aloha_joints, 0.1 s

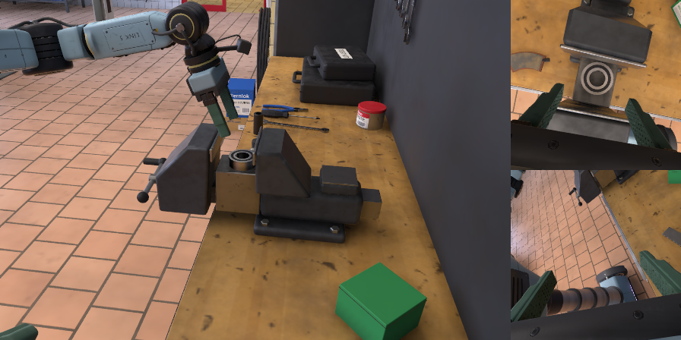R joints 68 37 -39 111 -67 87 2, 374 -72 1277, -15 75 -64, 91 -14 -38, 110. L joints 4 77 8 94 -103 82 2, 421 573 1102, 36 0 -93, 0 -100 0, 82. Torso joints 401. Camera 572 -204 1449, -10 86 -51, 99 13 2
[0.076, 1.350, 0.140, 1.636, -1.791, 1.430, 0.034, 0.74, 1.188, 0.653, -0.681, 1.934, -1.177, 1.526, 0.032, 1.00, 0.401]

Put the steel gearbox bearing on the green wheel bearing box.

[0.191, 1.302, -0.023, 1.589, -1.840, 1.378, 0.024, 0.74, 1.188, 0.653, -0.681, 1.933, -1.177, 1.526, 0.031, 1.00, 0.401]
